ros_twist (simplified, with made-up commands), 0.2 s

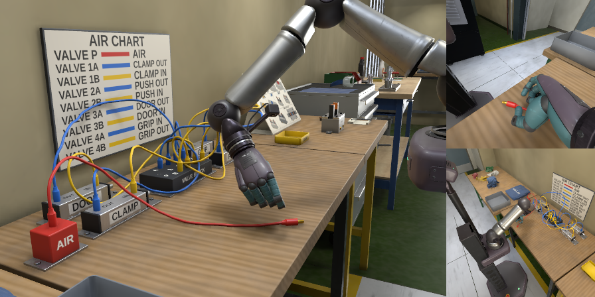R 387 216 47, -42 -25 -87, -50 87 -1, 14, tips 17 26 106, 17 68 107, 6 43 74, -10 40 66, -22 39 59. Base. Camera 126 967 366, 45 -86 -24, -89 -46 -2

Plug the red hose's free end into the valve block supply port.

twist: {linear: {x: -0.037, y: -0.011, z: -0.054}, angular: {x: 0.01, y: -0.03, z: 0.08}}
gripper: {position: 0.015}
thumb: {thumb_x: 0.000, thumb_y: 0.000, thumb_z: 0.000}
index: {index_x: 0.000, index_y: 0.000, index_z: 0.000}
middle: {middle_x: 0.000, middle_y: 0.000, middle_z: 0.000}
ring: {ring_x: 0.000, ring_y: 0.000, ring_z: 0.000}
little: {little_x: 0.000, little_y: 0.000, little_z: 0.000}
cmd_vel: {linear: {x: 0.000, y: 0.000}, angular: {z: 0.00}}
